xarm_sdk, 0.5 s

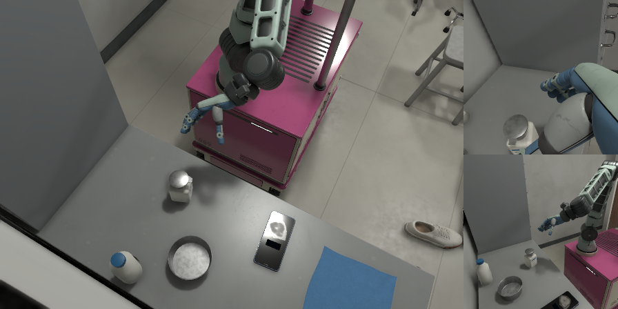R 752 74 1015, 75 14 -64, 11 -99 -9, 81, tips 13 -10 103, 18 89 104, 3 90 105, -11 90 102, -24 88 86. Camera 1148 352 1766, -44 -22 -87, -48 88 2
arm.set_servo_cartesian([752.5, 73.8, 1015.4, -171.7, -49.5, -0.2])
arm.set_gripper_position(850)
arm.move_thumb(12.5, -10.4, 103.3)
arm.move_index(17.8, 89.0, 104.3)
arm.move_middle(3.3, 89.6, 105.3)
arm.move_ring(-10.5, 89.9, 102.2)
arm.move_little(-23.6, 87.9, 85.7)

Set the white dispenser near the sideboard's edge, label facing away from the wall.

arm.set_servo_cartesian([795.2, 36.1, 947.2, -180.0, -41.4, 18.6])
